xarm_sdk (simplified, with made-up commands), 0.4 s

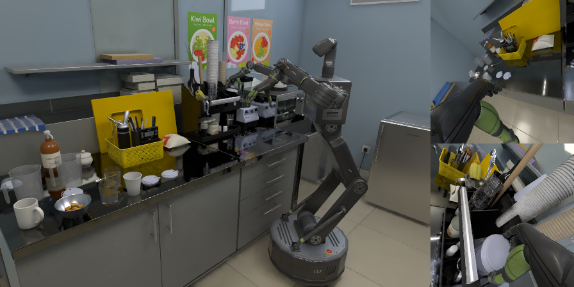R 534 -569 338, 12 -9 -99, 99 4 12, 56, tips 15 -1 124, 15 96 126, 6 44 67, -10 41 59, -21 41 53. L 428 225 390, 0 0 -100, -100 0 0, 96, tips 15 12 123, 21 -106 124, 4 -106 125, -13 -107 122, -28 -104 102. Base. Camera 641 1730 707, 1 -94 -33, -100 -1 2
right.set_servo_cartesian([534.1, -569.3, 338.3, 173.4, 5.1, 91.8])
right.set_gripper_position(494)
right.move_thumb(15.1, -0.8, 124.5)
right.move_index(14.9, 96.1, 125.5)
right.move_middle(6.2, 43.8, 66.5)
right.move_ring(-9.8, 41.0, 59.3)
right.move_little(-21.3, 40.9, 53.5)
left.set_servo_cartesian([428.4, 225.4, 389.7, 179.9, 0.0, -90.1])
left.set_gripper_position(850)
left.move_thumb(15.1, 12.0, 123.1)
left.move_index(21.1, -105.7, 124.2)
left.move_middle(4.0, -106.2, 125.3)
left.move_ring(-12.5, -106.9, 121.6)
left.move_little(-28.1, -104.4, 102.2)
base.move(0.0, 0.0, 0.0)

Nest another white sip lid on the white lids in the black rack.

right.set_servo_cartesian([545.3, -581.9, 339.4, 175.4, 5.9, 91.4])
right.set_gripper_position(363)
right.move_thumb(15.7, 5.0, 124.8)
right.move_index(14.9, 90.3, 126.5)
right.move_middle(6.1, 43.8, 67.0)
right.move_ring(-9.9, 41.2, 59.2)
right.move_little(-20.7, 40.5, 54.1)
left.set_servo_cartesian([427.1, 225.9, 389.9, 179.9, 0.0, -90.1])
base.move(-0.1, 0.0, 0.0)
